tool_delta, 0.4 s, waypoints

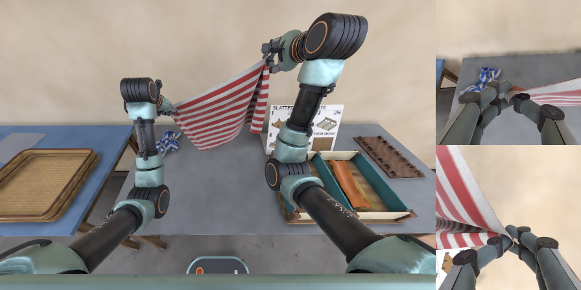R 168 164 530, -17 41 90, 0 -91 42, 0, tips 0 -4 145, 12 3 148, -12 3 147. L -212 370 528, 0 74 67, 100 6 -7, 0, tips 0 4 145, 12 -3 148, -12 1 146. Base. Head 0 48. Camera 727, 0 74 67, 100 0 0

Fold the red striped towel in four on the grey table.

R488468514507496507500t500528481i500473484m500476486 L502497500501500512501t500472481i500525485m500522486 B500500500
